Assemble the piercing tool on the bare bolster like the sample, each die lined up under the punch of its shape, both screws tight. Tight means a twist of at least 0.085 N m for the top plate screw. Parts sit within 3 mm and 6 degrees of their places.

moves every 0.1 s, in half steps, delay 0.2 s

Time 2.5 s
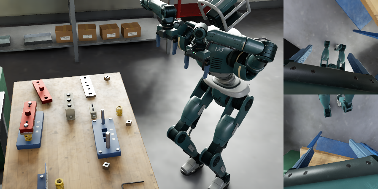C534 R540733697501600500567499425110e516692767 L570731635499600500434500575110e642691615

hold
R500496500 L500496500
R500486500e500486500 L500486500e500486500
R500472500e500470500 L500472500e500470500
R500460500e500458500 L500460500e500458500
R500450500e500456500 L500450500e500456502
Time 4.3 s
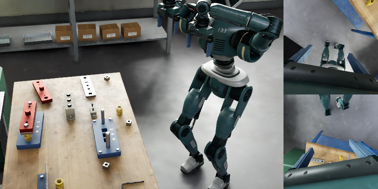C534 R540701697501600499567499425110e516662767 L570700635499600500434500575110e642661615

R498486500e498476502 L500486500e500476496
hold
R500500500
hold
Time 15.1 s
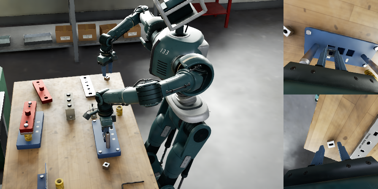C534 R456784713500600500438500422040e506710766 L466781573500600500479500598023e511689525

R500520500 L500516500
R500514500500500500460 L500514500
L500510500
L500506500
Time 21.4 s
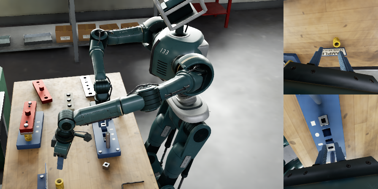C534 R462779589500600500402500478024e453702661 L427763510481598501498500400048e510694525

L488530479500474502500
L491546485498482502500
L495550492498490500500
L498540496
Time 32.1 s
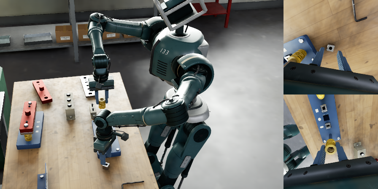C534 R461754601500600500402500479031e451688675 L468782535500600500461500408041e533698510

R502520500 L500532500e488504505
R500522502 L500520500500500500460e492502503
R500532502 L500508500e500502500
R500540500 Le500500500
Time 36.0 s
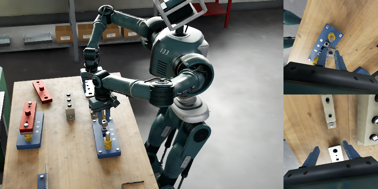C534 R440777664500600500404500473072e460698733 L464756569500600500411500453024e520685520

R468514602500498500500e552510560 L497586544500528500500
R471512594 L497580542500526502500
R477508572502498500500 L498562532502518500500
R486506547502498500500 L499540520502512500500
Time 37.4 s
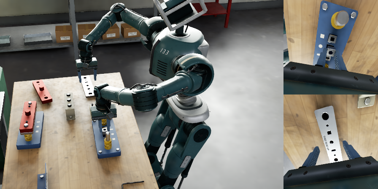C534 R431782692500600500404500471072e473702749 L464779582500600501403500477024e508696526

R496536502 L502516504
R498532502 L502518500
R500522500 L500518500
R500514500500500500460 L500516500
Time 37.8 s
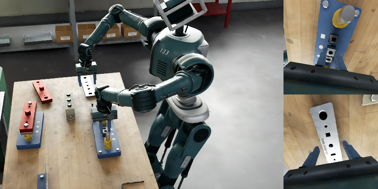C534 R430789692500600500404500471072e471704747 L464782582500600500402500478024e506697527

R500506500500500500460 L500512500
R500502500500500500460 L500508500
R500498498500500500460
R500500498500500500460
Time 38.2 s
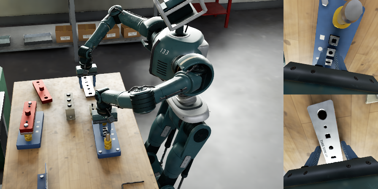C534 R430791692500600500404500471056e471704747 L464785582500600500402500478024e506699527

R500500498500500500490
R500500498500500500490
R500500500500500500490
hold
hold
L500504500500500500510
L500504500500500500508
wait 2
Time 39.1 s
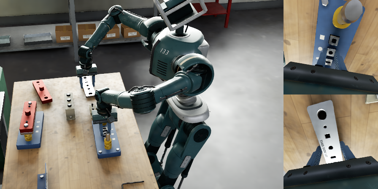C534 R430791692500600500404500471056e471704747 L464785582500600500402500478030e506699528

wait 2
R502492496 L500490500
R503482490 L500476498
R508466471 L504454494
R512452447498502502500e483480483 L511434487e525460482
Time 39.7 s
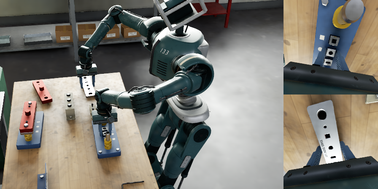C534 R431791692501600500404501471056e471704747 L464784582500600500402500478032e506698527

R522442423e472476470 L520420477e538452475
R525442410e463476457 L527416466e551456468
R529446404500502500500e458478447 L538426453e565464459
R529452404e456474439 L546442441502500500500
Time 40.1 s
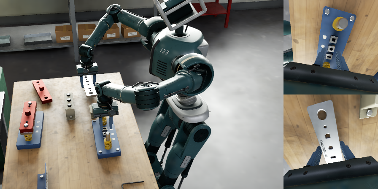C534 R434782680500600500404500472056e466700741 L467770579500600500402500478032e514689522

R529452402 L557464430
R529450402 L564482421
R529450404500502500500 L566490417
R527452404 L568490417
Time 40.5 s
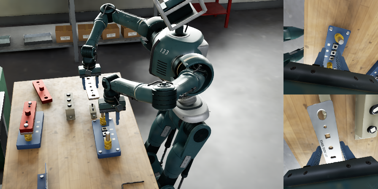C534 R440773659500600500404501473056e457695727 L477759566499600501402500478032e533687512

R527452404500502502500 L568490417
R527450402e478468416 L566490417
R529450404498502500500e485468411 L566490417
R529452404498502500500e489476409 L566490415
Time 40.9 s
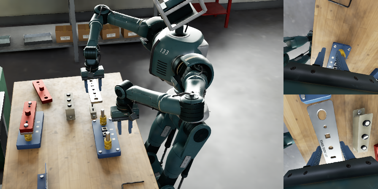C534 R447764639500600501403500475056e451690710 L491757548500600500402500478032e557694505

R527452404e495476409 L566490417
R527452404500502502500e501474408 L566490417
R527452404e507476408 L562490418500500500500
R529450404498502500500e511482409 L558492424
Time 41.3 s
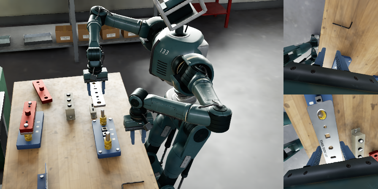C534 R453755619500600500403500476056e450685690 L505755530500600500402500478032e580705507

R529452404498502500500e517484409 L544494441
R527458406e523486409 L531496462
R524480414e524496416 L515496481
R522508425500502500500e522512425
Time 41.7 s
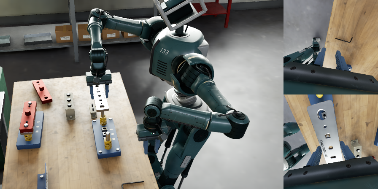C534 R459746599500600500403500477056e453682671 L516753516500600501402500478032e591712511

R518542441e517526437
R514562453
R510558469
R505538480
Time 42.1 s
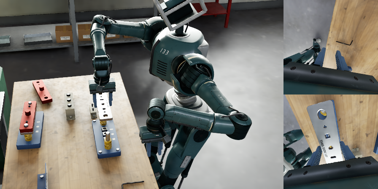C534 R464751584500600501402501478056e457687657 L517753514500600500402500478032e592713511

R503516492
hold
R500494502
hold
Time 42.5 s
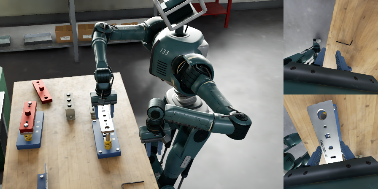C534 R465759580500600500402501478056e458690654 L517753514500600500402500478032e592712511

hold
hold
R502492502
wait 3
R502498502
R502502502
R502508502
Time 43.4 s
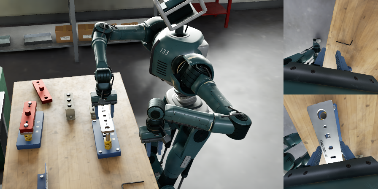C534 R465759580500600500402500478056e458690654 L517753515500600500402500478032e592712511

R500510500
R502514500
R502516502
R502518502
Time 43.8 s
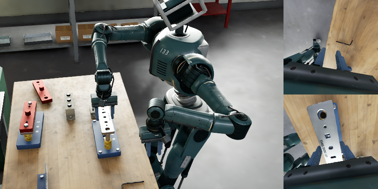C534 R465762580500600500402500478056e458692654 L517753515500600500402500478032e592712511

R500520500
R502524500
R502524500
R502520500
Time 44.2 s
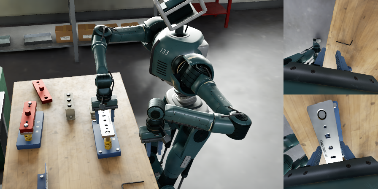C534 R465768580500600500402500478056e457695653 L517753515500600500402500478032e592712511

R502514500
R502508500
R502502502
R502498502
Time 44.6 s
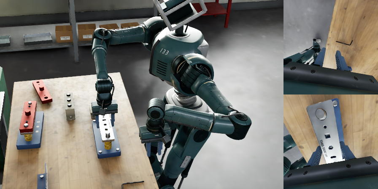C534 R465773580500600500402500479056e457698653 L517753515500600500402500478032e592712511

hold
hold
R502502500498500498510
hold
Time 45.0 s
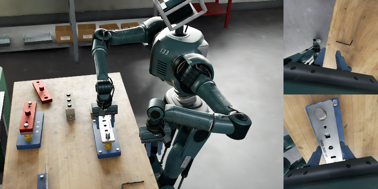C534 R465773580500600501402500479056e457698652 L517753514500600500402500478032e592712511

hold
hold
hold
hold
R500490500
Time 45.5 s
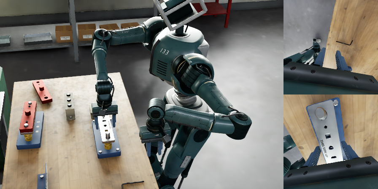C534 R466774580501600500402501479066e457698653 L517753515500600500402500478032e592712511

R498476502
R496454506
R489438511500500500468
R478432524500502500500
R465438540
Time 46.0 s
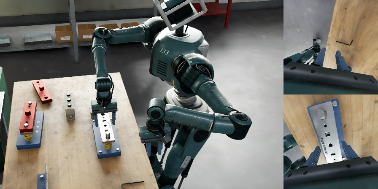C534 R465767581501600500402501478065e457694655 L517753515500600500402500478032e592712511

R452464559500504500500
R441492572
R434512579502504500500
R432520581502504500500e483500573
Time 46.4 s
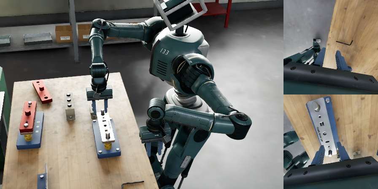C534 R457757591501600499402501481034e452689667 L517753515500600500402500478032e592712511

R432524583502504500500
R430522583500504500500
R430522583500504500500
R430522583500504500500
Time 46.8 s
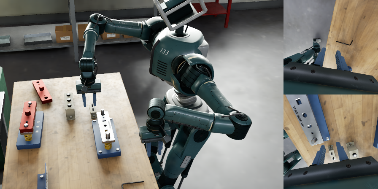C534 R442761607500600500401500483034e449690683 L517753515500600500402500478032e592713511

R432522581502504500500
R432522581502504500500
R434522579500504500500
R438520574500504500500
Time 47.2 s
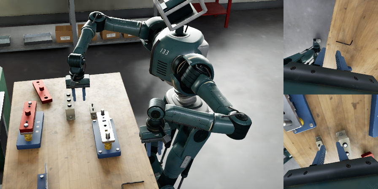C534 R427765625501600500401501486034e448694696 L517753515500600500402500478032e592713511

R452514557
R469510536502502502500
R487506517
hold
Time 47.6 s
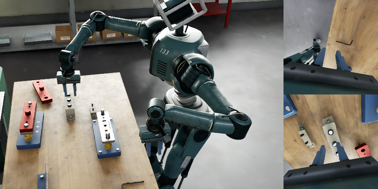C534 R415769638501600500401501488034e449697704 L517753515500600500402500478032e592713511

hold
hold
hold
hold
R498498498
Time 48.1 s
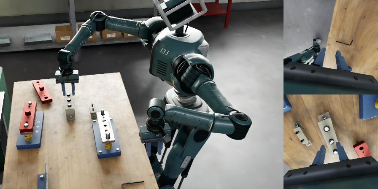C534 R414769640500600500401500489034e449697704 L517753515500600500402500478032e592713511

hold
R500500498
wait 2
R498506500
R498514500
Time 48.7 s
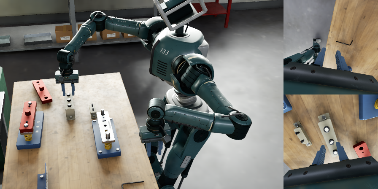C534 R414769639500600500401500489034e449697704 L517753515500600500402500478032e592713511

R498522500500498500500
R498528500
R498530500
R500526500
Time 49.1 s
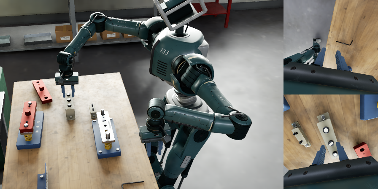C534 R414773639500600500401500488034e448699703 L517753515500600500402500478032e592713511

R500518500
R500512500e498500494
hold
hold
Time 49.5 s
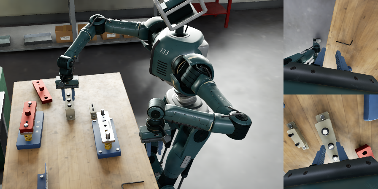C534 R414778639500600500401500488034e448701702 L517753515500600500402500478032e592713511

hold
R500500500500498500466
hold
hold
hold
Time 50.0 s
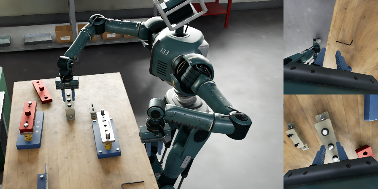C534 R414778639500600500401500487025e448700702 L517753515500600500402500478032e592713511

hold
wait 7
R500494500
R500482500
R500466500
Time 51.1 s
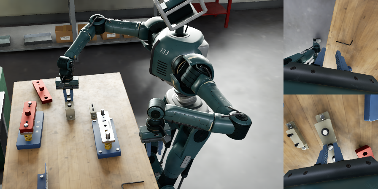C534 R414778639500600500401500487019e448700702 L517753515500600500402500478032e592713511

R500454500
R500446500
R500444500
R502444498500502498500
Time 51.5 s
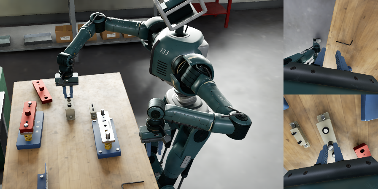C534 R414770639500600500401500487019e449696703 L517753515500600500402500478032e592713511

R509448491
R524456476500506500500
R541464457500512500500
R557472440500516500500
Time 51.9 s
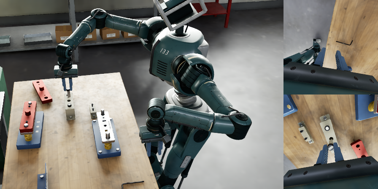C534 R415759638500600500401500488019e449691703 L517753515500600500402500478032e592713511

R567476429500516500500e499474454
R572480425500518500500e502472448
R572480423500518500500
R572480423498518500500
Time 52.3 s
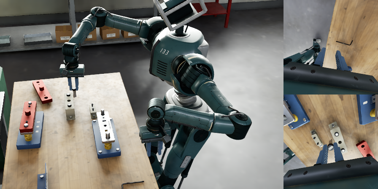C534 R428753625500600500400500499019e449686695 L517753515500600500402500478032e592712511

R574478425498518500500
R574478425498518500500
R572480425500518500500
R570486427500518500500
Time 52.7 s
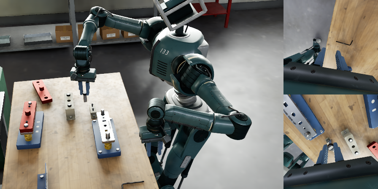C534 R443749610500600500401500513019e451683682 L517753515500600500402500478032e592713511

R565496431500518500500
R556520442500514500500
R544540453498510500500
R528546470498508500500e507514466
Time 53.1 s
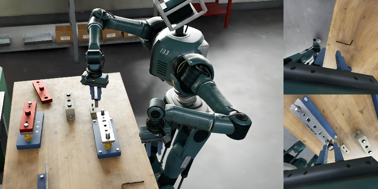C534 R458747595500600501403500525019e455681668 L517753515500600500402500478032e592713511

R515536483
R507520492
hold
hold
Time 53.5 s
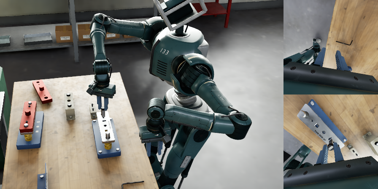C534 R463756589500600500405500530019e456684662 L517753515500600500402500478032e592712511

hold
R500502502502500500500
R500506500502502500500
R500514500502502500500
R500518500502502500500
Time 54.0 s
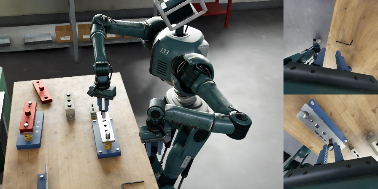C534 R463757589500600501405500530019e456684662 L517753515500600500402500478032e592712511

R502522500
R502526500
R500536500
R500542500
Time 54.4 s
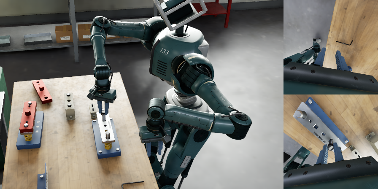C534 R464761589500600502405500531019e455687661 L517753515500600500402500478032e592712511

R500540500
R500534500
R500522500
R500510500
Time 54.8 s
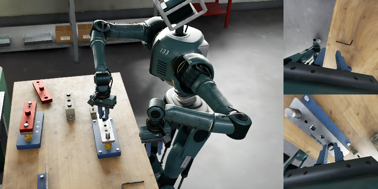C534 R463769589500600502405500531019e455691659 L517753515500600500402500478032e592712511

hold
R502502500
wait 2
R500504500500500498510
R500504500500500498507
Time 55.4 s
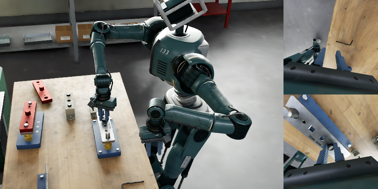C534 R463771589500600502405500531019e455692659 L517753515500600500402500478032e592712511

R500502500
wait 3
R500490500
R500478502
R496456504
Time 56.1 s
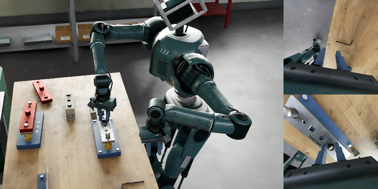C534 R463771589501600502405500531026e455692659 L517753515500600500402500478032e592712511

R489440509500500502508
R477436518
R464442529500500500500
R449466544
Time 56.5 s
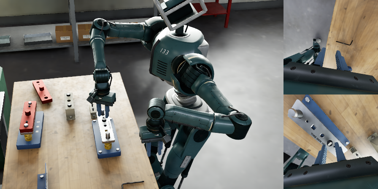C534 R462761590500600501405500531031e455686663 L517753515500600500402500478032e592712511

R438494554
R429518561
R427528563500502500500
R425532565
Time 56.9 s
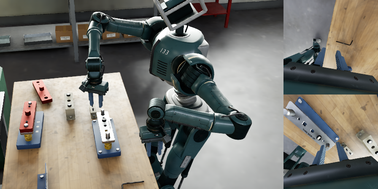C534 R451756600500600501405500531034e451685674 L517753515500600500402500478032e592712511

R425532565e490516551
R425532565e492516548
R425532563e493522542
R427530561e495522540
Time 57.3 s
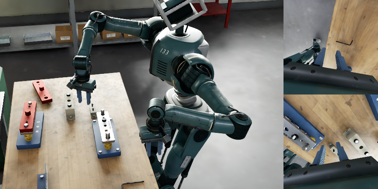C534 R435762613501600501405500532034e449689685 L517753515500600500402500478032e592712511

R434528557498502500500e495522534
R449522542
R468514528
R485506513
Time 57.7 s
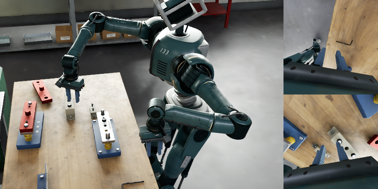C534 R420768625501600500406501533034e448694693 L517753515500600500402500478032e592712511

hold
R500500500
hold
R500500500
R500506500
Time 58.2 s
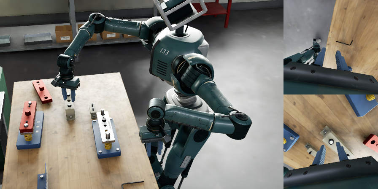C534 R417770628500600500406501533034e448695693 L517753515500600500402500478032e592712511

R498512500
R498522498
R498528498
R498530500
R498524500
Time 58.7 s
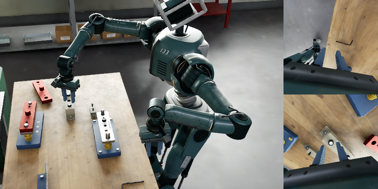C534 R417773627501600500406500533034e447697692 L517753515500600500402500478032e592712511

R500518500
R500512500
R500506500
hold
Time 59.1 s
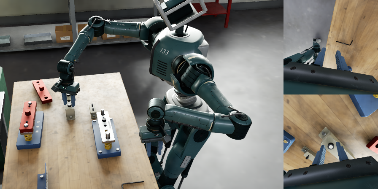C534 R416778627501600500406501533034e447699692 L517753515500600500402500478032e592712511

R500500500500500500466
hold
hold
hold
